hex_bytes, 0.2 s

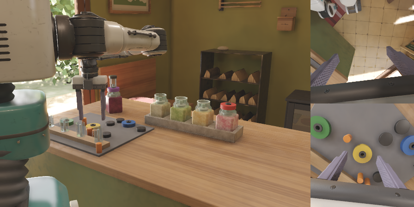R -254 379 1166, 0 100 0, 100 0 -3, 78. L -668 150 840, 0 100 0, -94 0 -34, 128. Base. Camera 439, 0 27 96, 100 0 0

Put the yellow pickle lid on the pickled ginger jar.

80380489880080080063D800800800800800800000800800800
